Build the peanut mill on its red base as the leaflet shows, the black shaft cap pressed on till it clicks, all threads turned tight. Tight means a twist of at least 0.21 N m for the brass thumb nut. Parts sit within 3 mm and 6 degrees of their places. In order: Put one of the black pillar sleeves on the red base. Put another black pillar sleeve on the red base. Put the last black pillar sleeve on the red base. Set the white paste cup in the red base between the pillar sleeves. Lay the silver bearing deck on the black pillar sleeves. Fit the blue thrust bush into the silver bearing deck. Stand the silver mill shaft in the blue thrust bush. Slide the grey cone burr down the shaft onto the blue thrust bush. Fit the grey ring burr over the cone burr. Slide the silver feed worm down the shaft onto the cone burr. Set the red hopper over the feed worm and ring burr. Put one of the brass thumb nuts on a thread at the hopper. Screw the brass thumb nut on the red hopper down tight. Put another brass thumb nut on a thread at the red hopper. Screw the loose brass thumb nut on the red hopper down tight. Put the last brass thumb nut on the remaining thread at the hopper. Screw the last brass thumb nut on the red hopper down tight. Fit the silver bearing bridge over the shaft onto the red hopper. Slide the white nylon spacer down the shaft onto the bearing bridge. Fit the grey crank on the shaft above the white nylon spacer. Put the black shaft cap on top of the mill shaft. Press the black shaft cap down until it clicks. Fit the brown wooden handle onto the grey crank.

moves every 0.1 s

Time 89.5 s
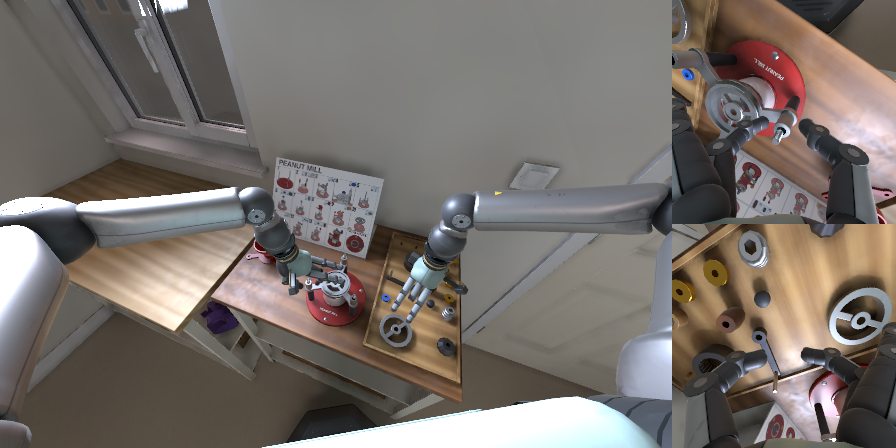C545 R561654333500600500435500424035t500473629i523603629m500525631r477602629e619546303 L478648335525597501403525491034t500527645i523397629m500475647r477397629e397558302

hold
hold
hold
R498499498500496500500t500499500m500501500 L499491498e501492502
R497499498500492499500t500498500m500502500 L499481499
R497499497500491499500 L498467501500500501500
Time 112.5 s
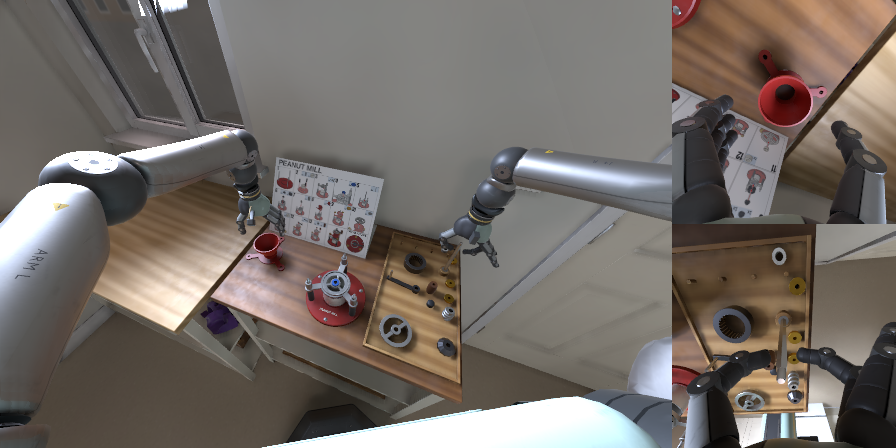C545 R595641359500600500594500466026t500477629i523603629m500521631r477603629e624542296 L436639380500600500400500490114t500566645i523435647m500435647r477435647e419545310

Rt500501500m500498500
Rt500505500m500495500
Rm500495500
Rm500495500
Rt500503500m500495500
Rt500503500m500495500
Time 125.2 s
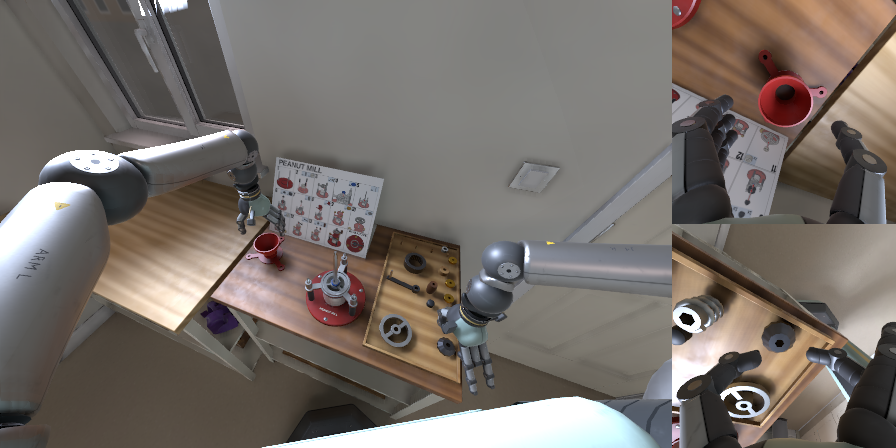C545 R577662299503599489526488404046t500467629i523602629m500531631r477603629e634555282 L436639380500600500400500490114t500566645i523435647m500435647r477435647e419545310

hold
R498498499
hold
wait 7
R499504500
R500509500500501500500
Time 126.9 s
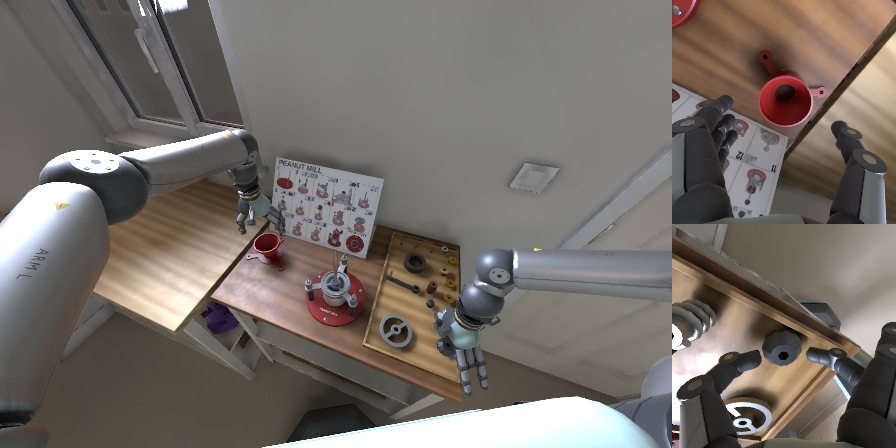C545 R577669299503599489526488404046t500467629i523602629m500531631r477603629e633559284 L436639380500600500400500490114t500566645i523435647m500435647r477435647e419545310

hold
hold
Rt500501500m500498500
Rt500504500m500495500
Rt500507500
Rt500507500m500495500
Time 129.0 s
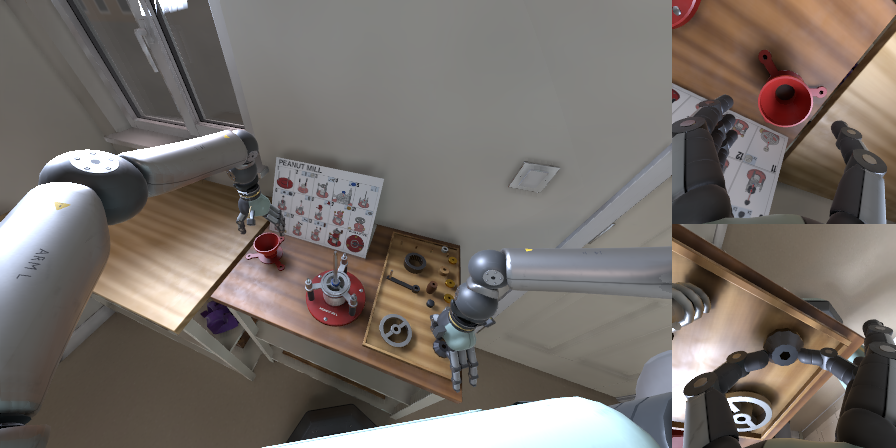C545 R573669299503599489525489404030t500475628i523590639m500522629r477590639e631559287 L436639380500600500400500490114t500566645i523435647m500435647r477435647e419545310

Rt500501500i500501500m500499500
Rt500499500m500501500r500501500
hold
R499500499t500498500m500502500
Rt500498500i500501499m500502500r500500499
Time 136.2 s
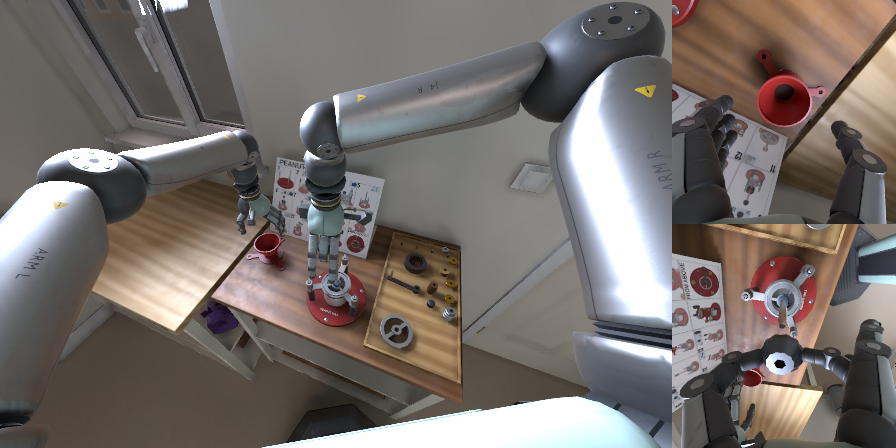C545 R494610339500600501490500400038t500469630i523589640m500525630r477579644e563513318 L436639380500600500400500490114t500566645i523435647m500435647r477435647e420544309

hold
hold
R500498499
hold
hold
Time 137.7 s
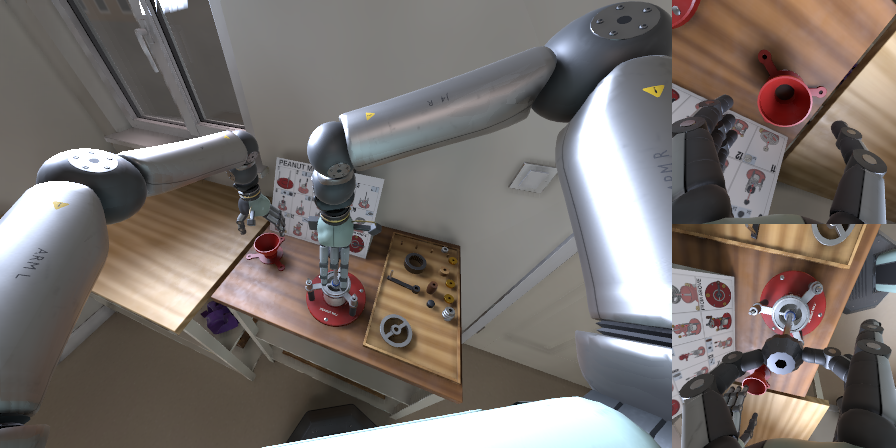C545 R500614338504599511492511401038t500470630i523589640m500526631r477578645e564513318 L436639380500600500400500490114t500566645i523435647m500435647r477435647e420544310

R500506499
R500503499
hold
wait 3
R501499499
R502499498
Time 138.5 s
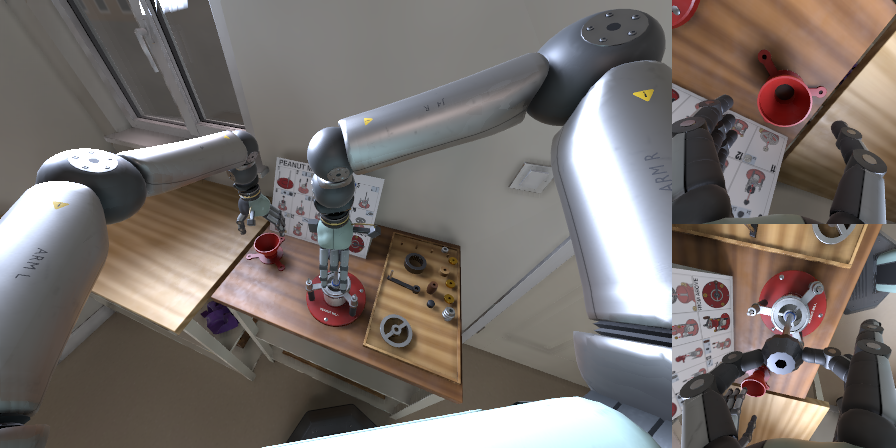C545 R500616338504599511492511401038t500470630i523589640m500526631r477578645e564514319 L436639380500600500400500490114t500566645i523435647m500435647r477435647e420544310

hold
hold
hold
R500502499
R500504499
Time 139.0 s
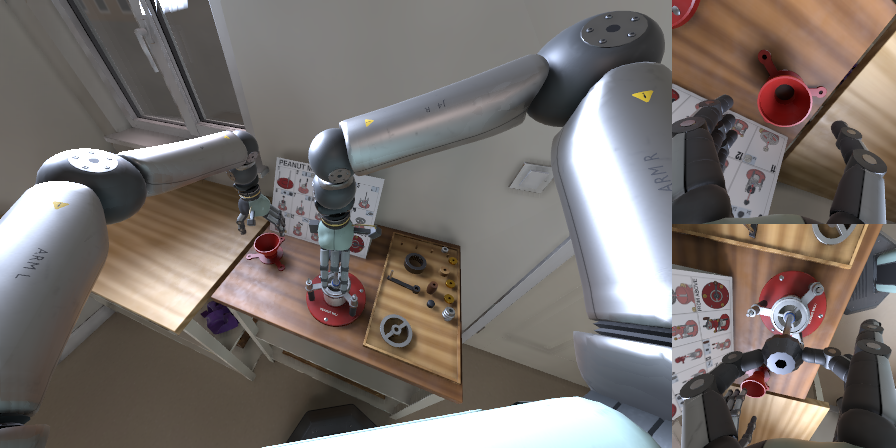C545 R501617338504599511492511401038t500470630i523589640m500526631r477578645e564514319 L436639380500600500400500490114t500566645i523435647m500435647r477435647e420544310

R500505499
R501505499
hold
R501500498
hold
hold
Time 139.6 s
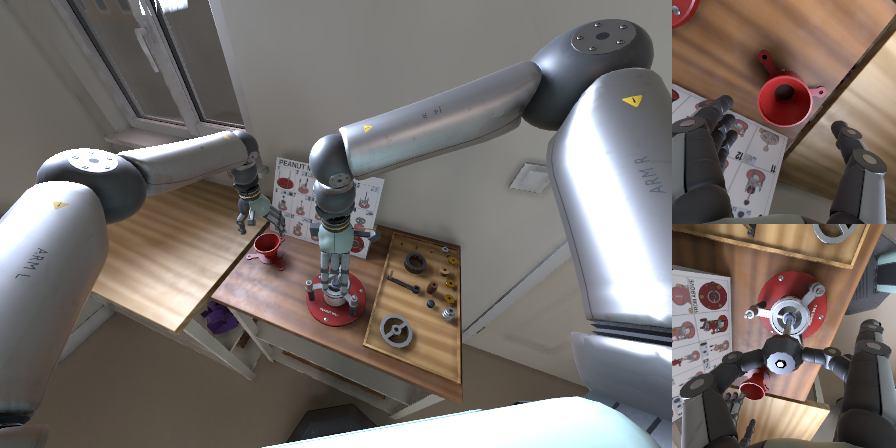C545 R501619337504599511492511401038t500470630i523589640m500526631r477578645e564516320 L436639380500600500400500490114t500566645i523435647m500435647r477435647e420544310

R500501499501503505500
R501504499501506509500e521508501
R502506498501507512500e527510500
R502506498502507513500
R502507497503507514500
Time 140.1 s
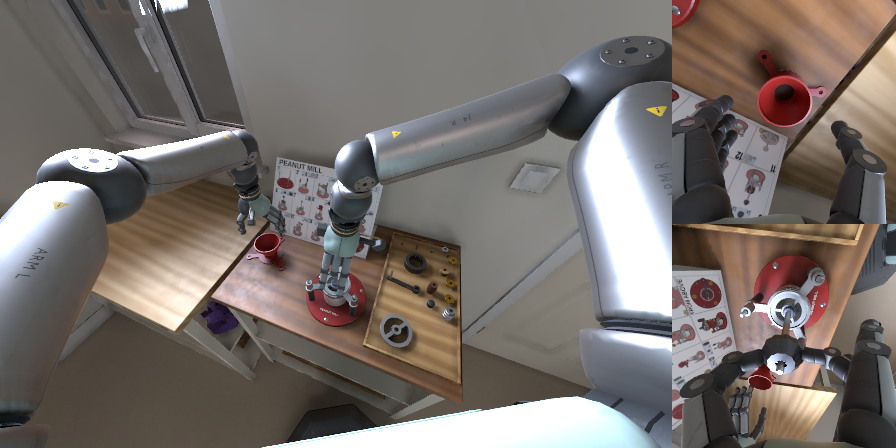C545 R501621338490599514480511403038t500470630i523589640m500526631r477578645e575519320 L436639380500600500400500490114t500566645i523435647m500435647r477435647e420544310

R501508498503508514500
R500509498503508514500
R500508499504507514500
R501508498504507513500
R501508498504507513500
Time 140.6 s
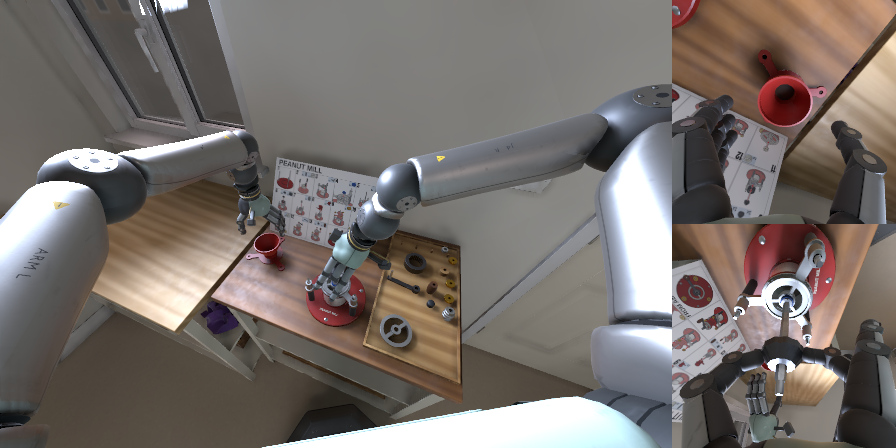C545 R501626338468592523464510407038t500470630i523589640m500526631r477578645e592530318 L436639380500600500400500490114t500566645i523435647m500435647r477435647e420544310

R501509498505506512500
R501512499504503510500
R500518499502495506500
R500524500501489502500e510521498
R500528500501492501500e503518501
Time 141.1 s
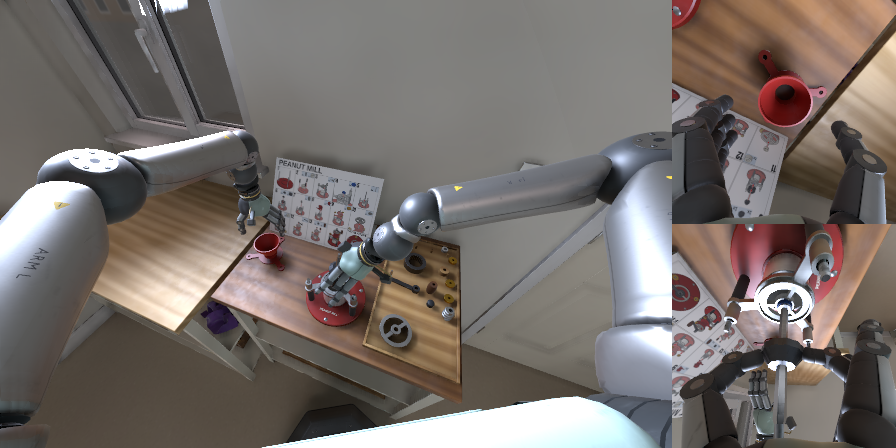C545 R501635338454585525466509407038t500470630i523589640m500526631r477578645e602542315 L436639380500600500400500490114t500566645i523435647m500435647r477435647e419545310

R499529500
R499527499
R500523498
R500516498
R500509499
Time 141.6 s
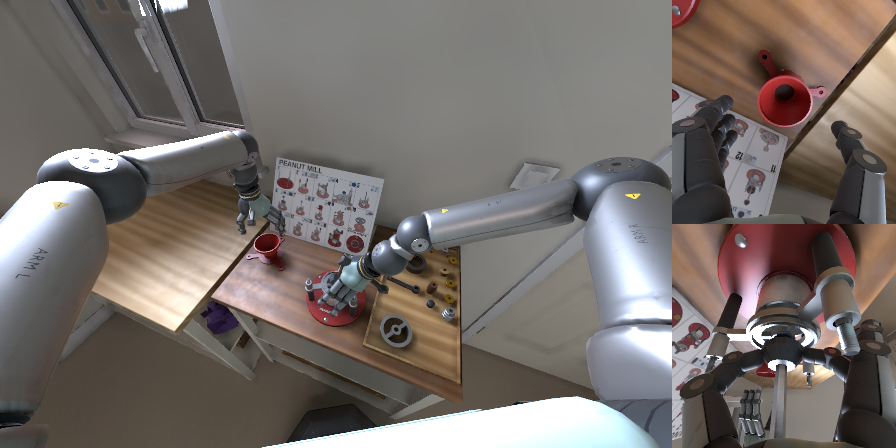C545 R501649337453585525468510406038t500470630i523589640m500526631r477578645e601551316 L436639380500600500400500490114t500566645i523435647m500435647r477435647e419544310

R500504499
hold
hold
hold
Rt500517491m500475489
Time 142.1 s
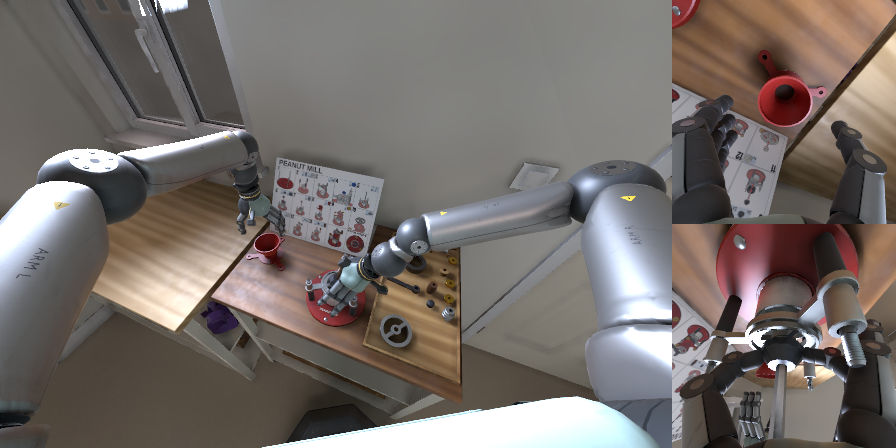C545 R501650338453585525468510406038t500470630i523589640m500526631r477578645e601552317 L436639380500600500400500490114t500566645i523435647m500435647r477435647e420545310

Rt500506497m500491497
Rt500499500m500500501
hold
Rt500499500m500501500
Rt500499500
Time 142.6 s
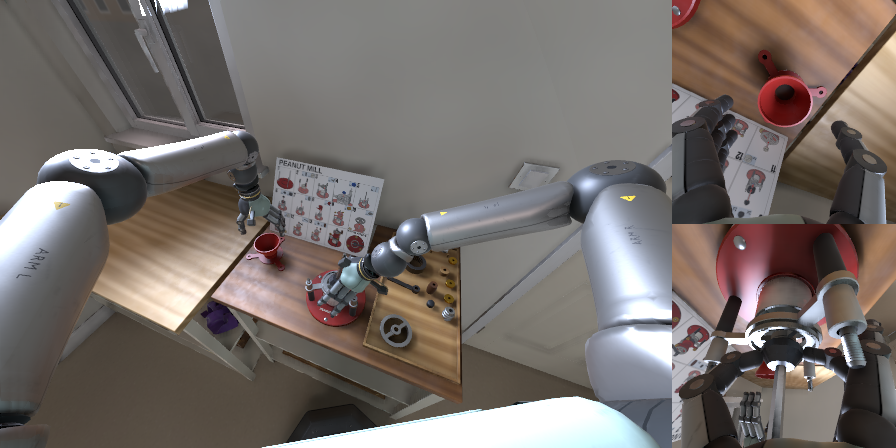C545 R501650338453585525468510406041t500468630i523589640m500527632r477578645e601552317 L436639380500600500400500490114t500566645i523435647m500435647r477435647e420545310

Rt500497500m500503499
Rt500494501i500505497m500507500r500508496
Rt500491505i500506496m500510505r500514492
Rt500495504m500507505r500515491
Rt500499503i500506495r500513491
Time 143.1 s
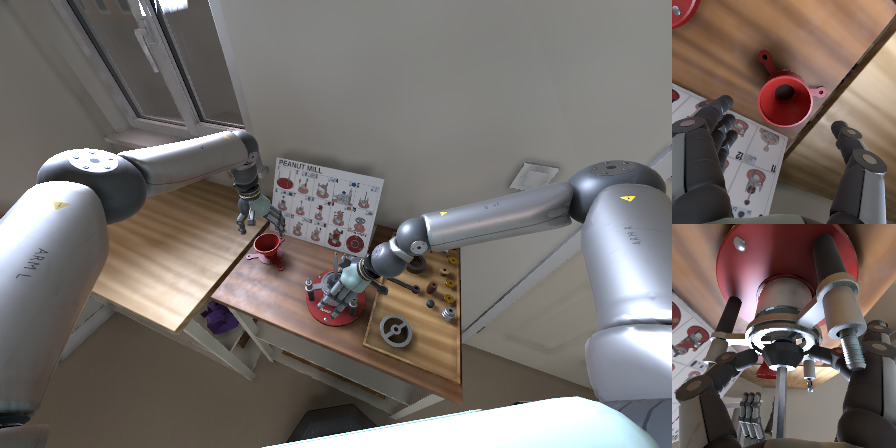C545 R501650338453585525468510406056t500461633i523594637m500535635r477589639e601552317 L436639380500600500400500490114t500566645i523435647m500435647r477435647e420544310

Rr500512491
Rt500502500i500504496r500510493
Ri500505496
hold
Rr500501499
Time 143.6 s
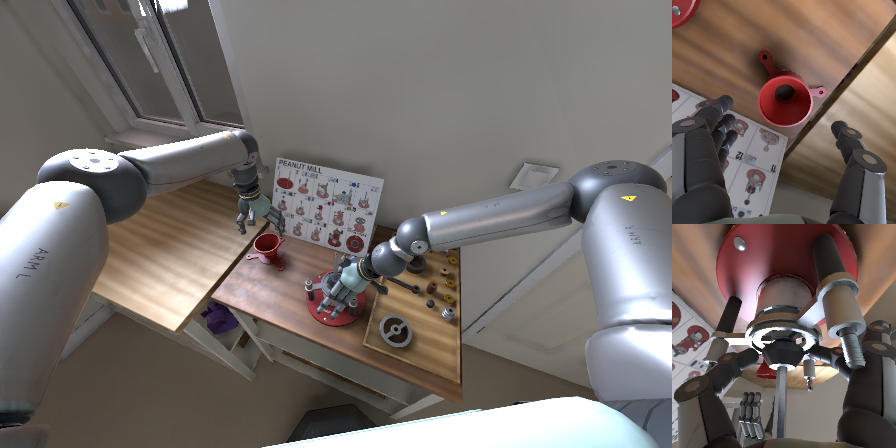C545 R501650338453585524468509406054t500463634i523595635m500535636r477602630e601552317 L436639380500600500400500490114t500566645i523435647m500435647r477435647e420545310

Rm500502501
R499499499t500499500i500504497
R499495499
R499489499i500504497
R500481499i500504496
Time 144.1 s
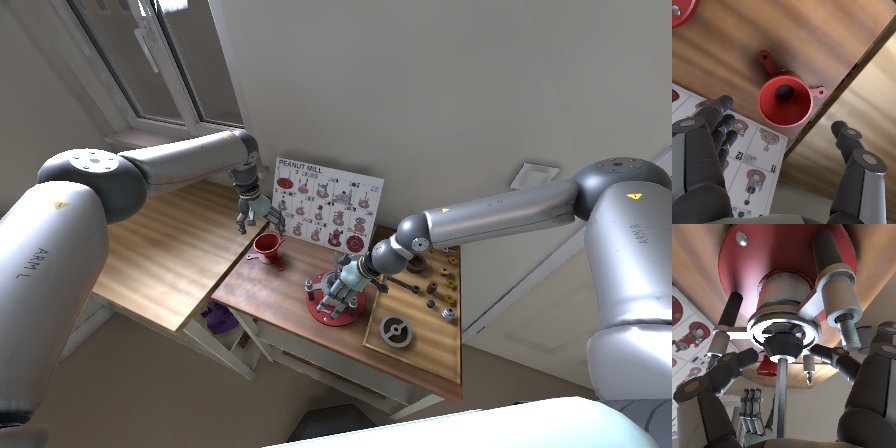C545 R501647337453585525468509406056t500462634i523601631m500537636r477602629e602550316 L436639380500600500400500490114t500566645i523435647m500435647r477435647e420544310

R500476498m500499500e500484499
R499478498e499483499
R499485499i500503498
R499493499
Ri500504496
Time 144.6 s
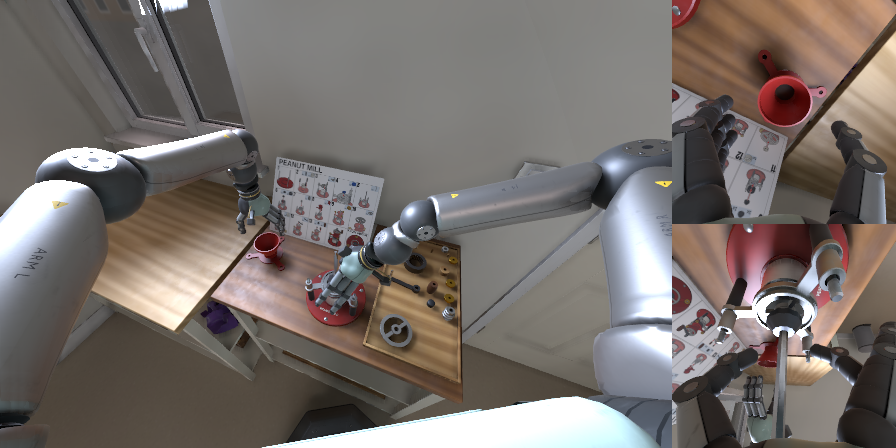C545 R501638338453585525468510406056t500462634i523601630m500536636r477602629e602543315 L436639380500600500400500490114t500566645i523435647m500435647r477435647e420544310

Ri500502498
hold
Rt500500501
Rt500495505m500505504
Rt500483511m500517509
R500499499t500472511m500529510
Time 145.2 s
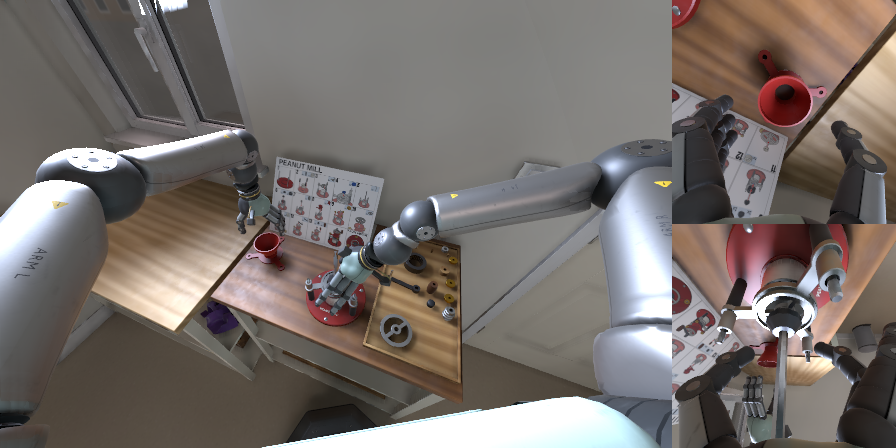C545 R501639338453585525468510406075t500453641i523603629m500546643r477602629e602543315 L436639380500600500400500490114t500566645i523435647m500435647r477435647e420544310

Rt500471507m500527507
Rt500479503m500522502
hold
Rt500493499
hold
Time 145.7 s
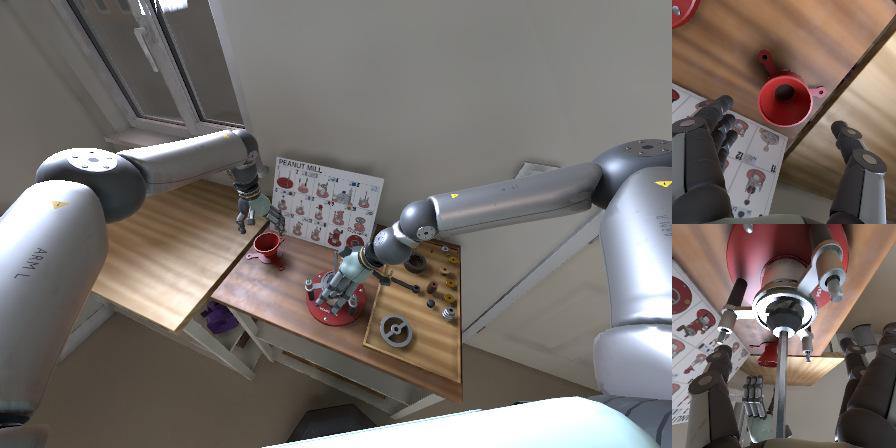C545 R501638338453585525468510406126t500427646i523603629m500574647r477602629e602543315 L436639380500600500400500490114t500566645i523435647m500435647r477435647e419544310

R500498499
R500491499
R500481499
R502467500500501500500
R507457501500503500500t500502500m500498500
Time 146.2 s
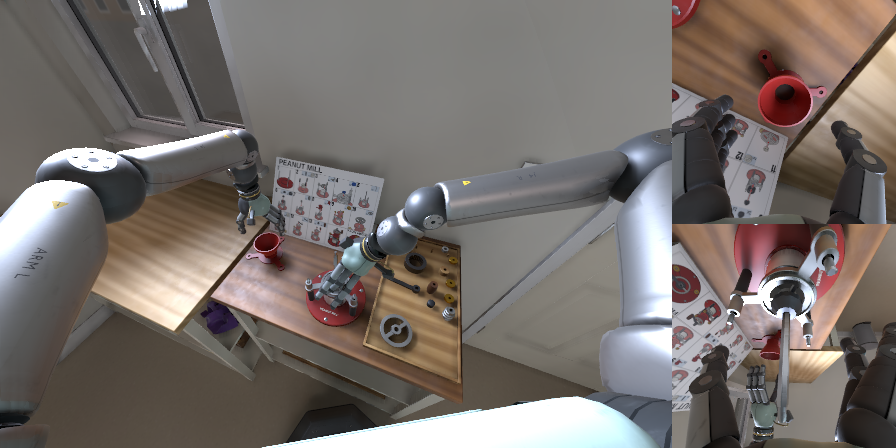C545 R502628338453585525466510406126t500424645i523603629m500574647r477602629e604539313 L436639380500600500400500490114t500566645i523435647m500435647r477435647e420544310

R518461505499509499500t500503501i500499501m500496501
R529471510498514499500t500510504i500496504m500484505r500497503e519481482
R535485513498517500500t500502500i500500501m500499500r500501500
R538496515498519500500t500503499m500499498
R539502515498519500500m500503497
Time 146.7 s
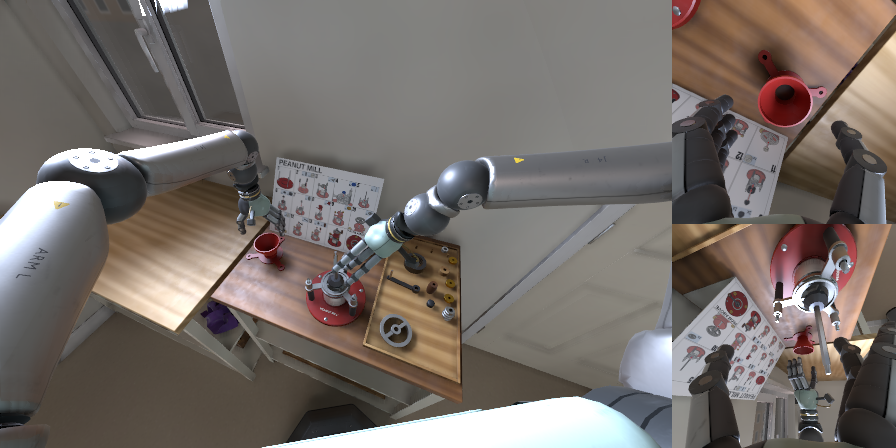C545 R519618345462586535441507420119t500430646i523602630m500567648r477602630e614533304 L436639380500600500400500490114t500566645i523435647m500435647r477435647e419544310

R538502515498518500500t500502499m500500498
R538502514499518500500t500503499m500497499e514504486
R537502514499519500500t500504500m500496500e513503487
R537502514499519500500t500504500m500495500e512505488
R538503515498518500500t500504500m500495500e510505489
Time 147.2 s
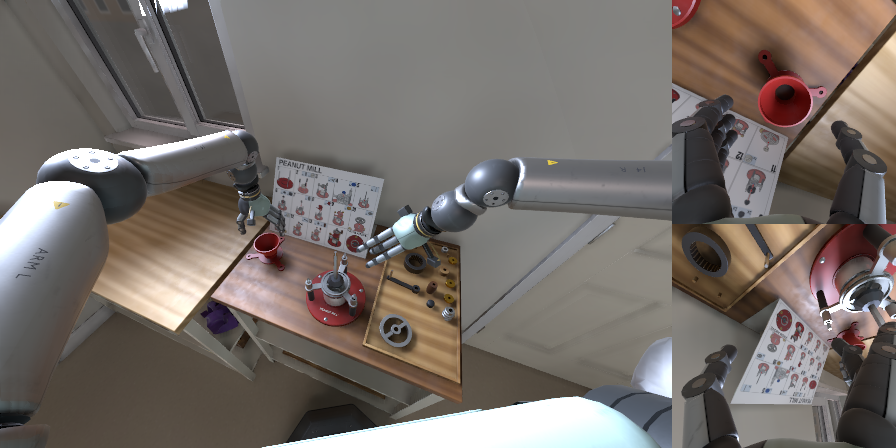C545 R541620354476587544417504445110t500435645i523601630m500563647r477601630e623536295 L436639380500600500400500490114t500566645i523435647m500435647r477435647e419544310

R538502515498518501500m500495500e508504490
R537502515499519501500t500502500m500495500
R538503515499519500500t500502500m500495500
R537505514499518501500t500504500m500495500
R535513514499517501500m500496500
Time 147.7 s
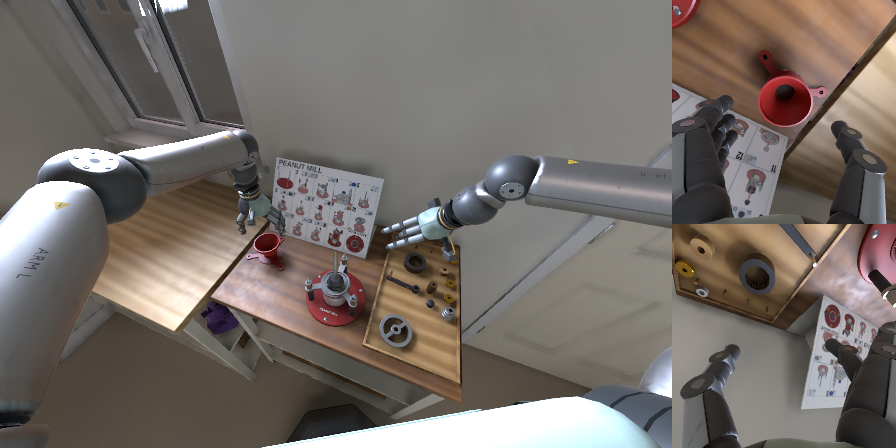C545 R562623363489587547403501477099t500439645i523601630m500556647r477601630e629539289 L436639380500600500400500490114t500566645i523435647m500435647r477435647e419544310

R531522512499516501500t500504499m500497500
R522531508500511500500
R512536504500506500500t500503500
R505539501500503500500t500504500
R501538499t500504501m500491501r500500499
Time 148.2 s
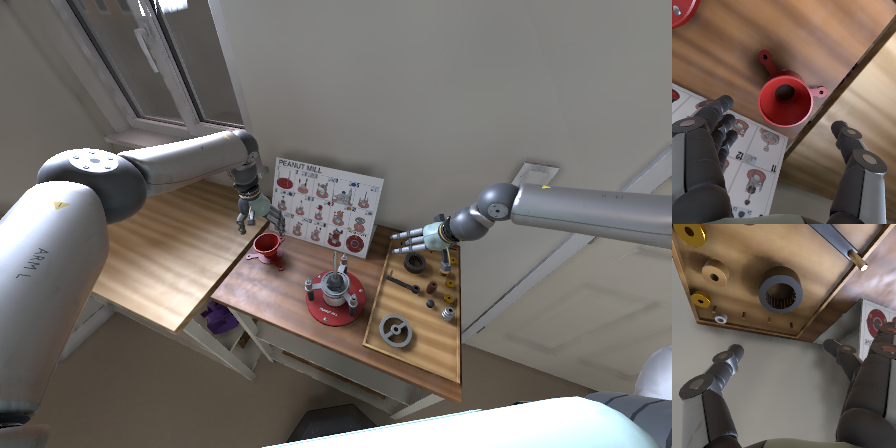C545 R571642366496588547400500491092t500443645i523601630m500553647r477601630e629546290 L436639380500600500400500490114t500566645i523435647m500435647r477435647e419544310

R499536498t500510501i500498502m500482500r500498502
R499532498t500501500i500501499m500501500r500502498
R499522499e497515505
R499512499e500513502
R499505499i500502498
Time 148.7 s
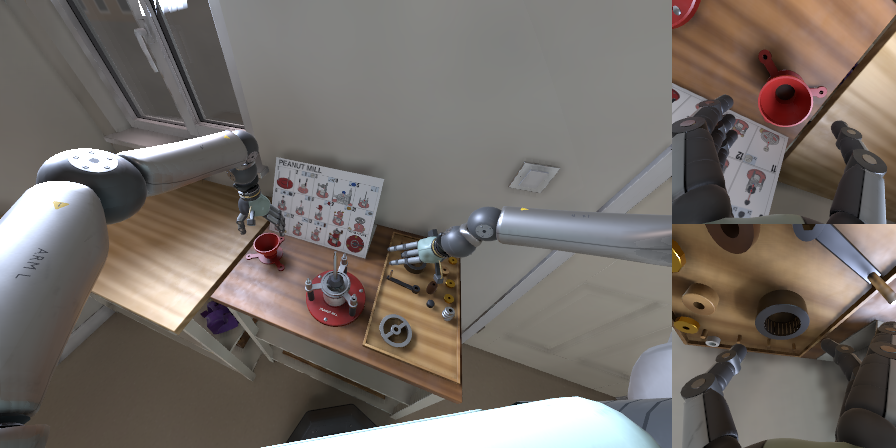C545 R571656366496588547400500491089t500445645i523601631m500552647r477600632e627554292 L436639380500600500400500490114t500566645i523435647m500435647r477435647e419545310

R499501499
hold
Ri500503497
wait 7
R498499498
hold
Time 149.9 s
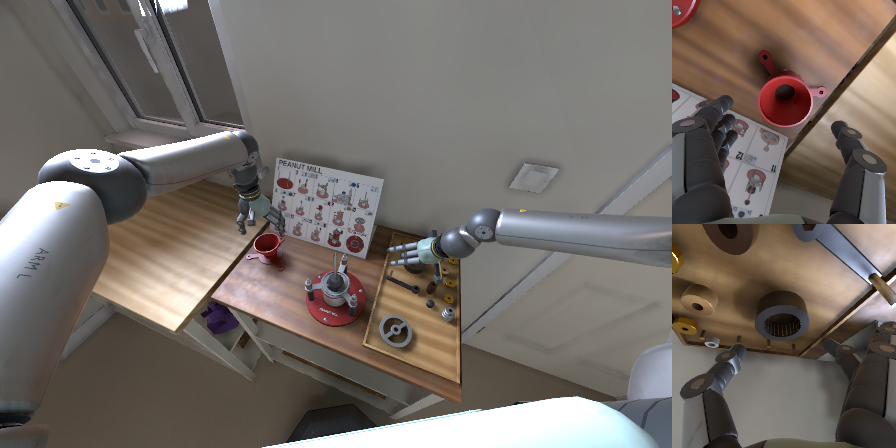C545 R570656366496588548400500491090t500445645i523601631m500553647r477600631e627555293 L436639380500600500400500490114t500566645i523435647m500435647r477435647e419545310

R499499499
hold
R499502499500502500500
R499508499500504500500
R499514499500505500500
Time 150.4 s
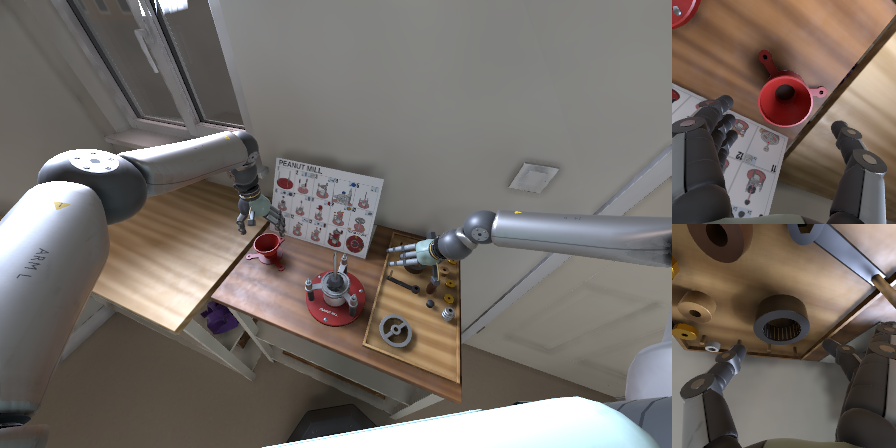C545 R570659366497588548400500495090t500445645i523601631m500553647r477600631e627555294 L436639380500600500400500490114t500566645i523435647m500435647r477435647e419545310

R499520499500505500500
R500519499
R500513499501501499500
R499507499501501500500
hold
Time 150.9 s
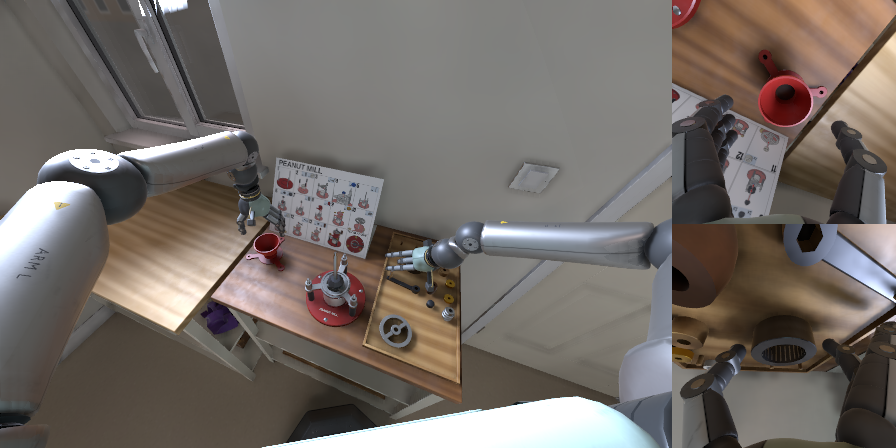C545 R570667366500588548400500499090t500445645i523601631m500553647r477600631e624559297 L436639380500600500400500490114t500566645i523435647m500435647r477435647e419545310

R499499499500500500500
Rt500502500i500502498m500499500
Rt500505500m500495500
Rt500509500m500492500
Rt500511500m500489500
Rt500509500m500488500
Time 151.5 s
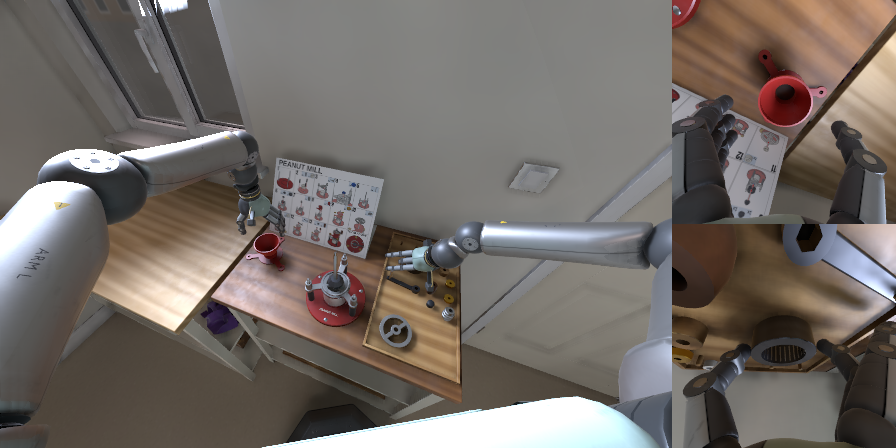C545 R570667366500588548400500499073t500453645i523600632m500544647r477600631e624559297 L436639380500600500400500490114t500566645i523435647m500435647r477435647e419545310

Rt500507500m500488500
Rt500497500m500495500r500502498
Rt500506500i500500499m500483498r500499500
Rt500515499i500497502m500471494r500497503
Rt500520498i500494504m500468492r500494504
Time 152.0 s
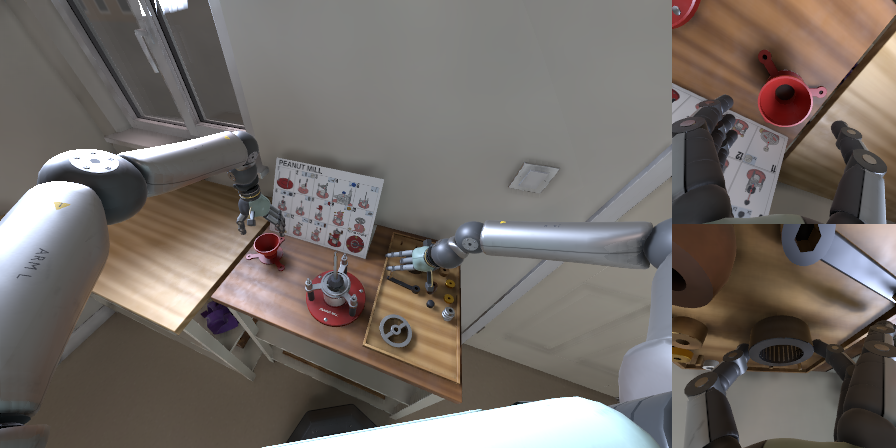C545 R570667366500588548400500499067t500453645i523595635m500538647r477597634e624559297 L436639380500600500400500490114t500566645i523435647m500435647r477435647e419545310

Rt500523497i500495504m500467491r500494504
Rt500526496i500497502m500467491r500494504
Ri500499501r500493504
Rt500525496i500499501r500493504
Ri500497502r500493504
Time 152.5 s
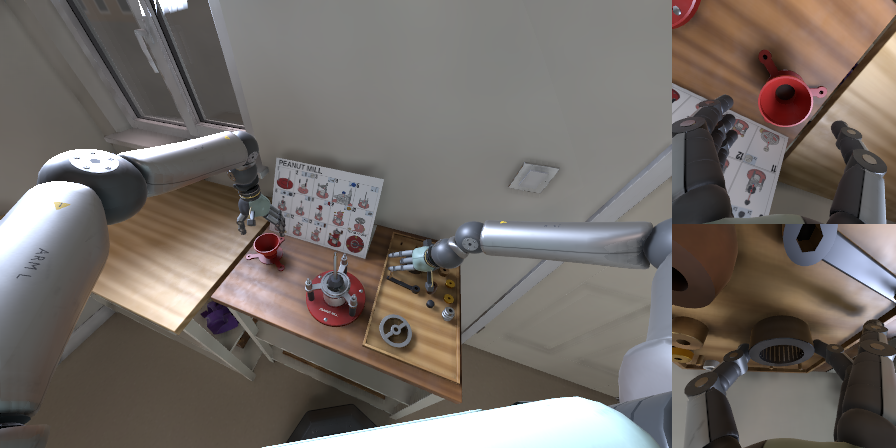C545 R570667366500588548400500499066t500454645i523590639m500539646r477587640e624559297 L436639380500600500400500490114t500566645i523435647m500435647r477435647e419545310

R499497498i500498501r500493504
R499490498m500466491r500493504
R499480499
R499464500t500524496r500495502e503485496
R498450499e505480494
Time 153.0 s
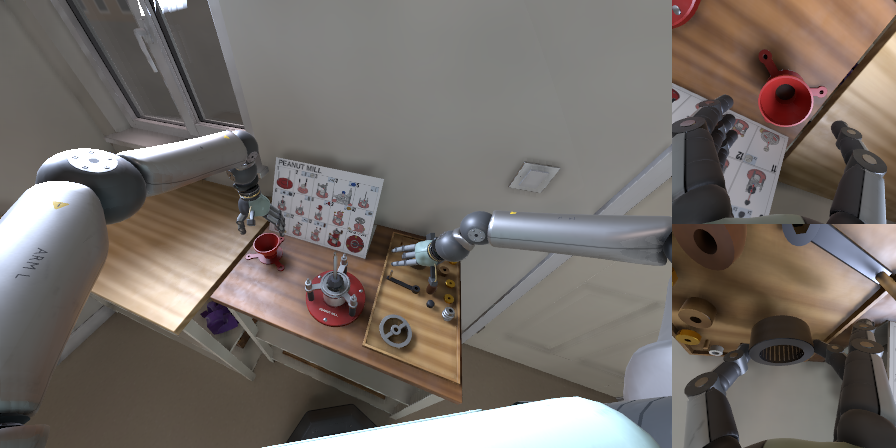C545 R570656366500588548400500499066t500454645i523584643m500539647r477578645e625556295 L436639380500600500400500490114t500566645i523435647m500435647r477435647e419544309

R497443498e505479492
R494444496500498500500e504481496
R486447494500496500500e500482499
R477452490500494500500e495483505
R467459486500491500500e492482508
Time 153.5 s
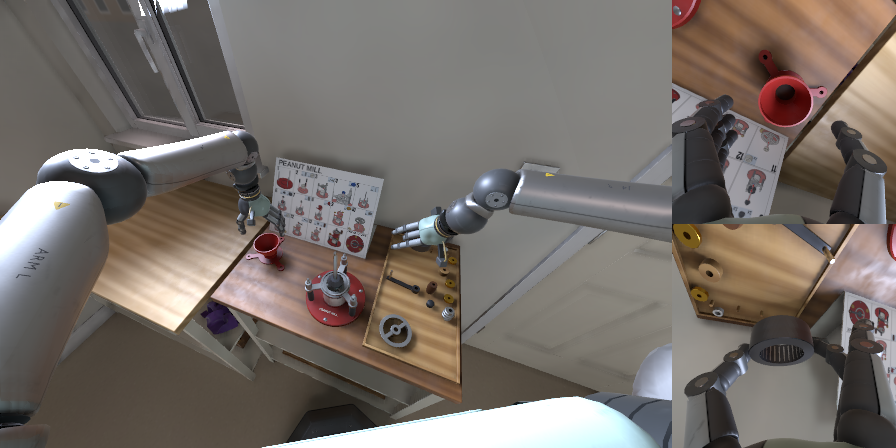C545 R563629363496588548400500492066t500454645i523584643m500539647r477577645e628546292 L436639380500600500400500490114t500566645i523435647m500435647r477435647e419544310

R459467483500489500500
R455472481500487500500
R454474480500487500500
R455475480501487500500
R454476479500487500500e480482518
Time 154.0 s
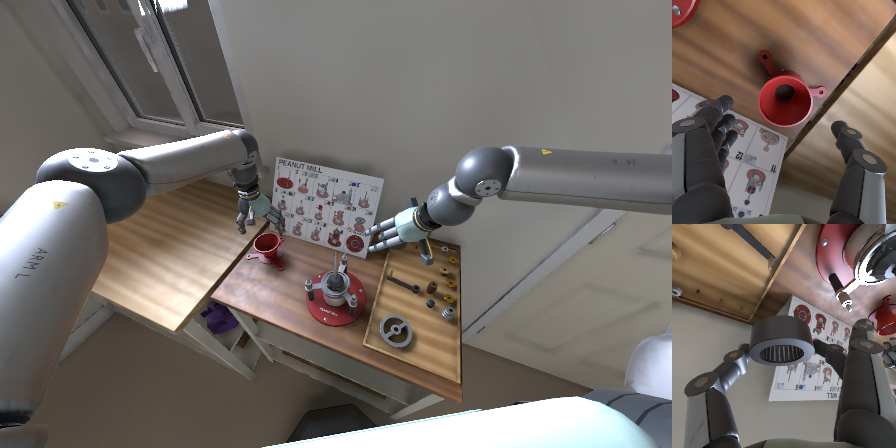C545 R540615353485587546405500469066t500454645i523584643m500539647r477577645e620538299 L436639380500600500400500490114t500566645i523435647m500435647r477435647e419544310

R454476479500487501500e478481517
R454475480500487501500e475481517
R455475480500487500500e474482517
R455476480500487500500e472482516
R455479480500487501500e472484514
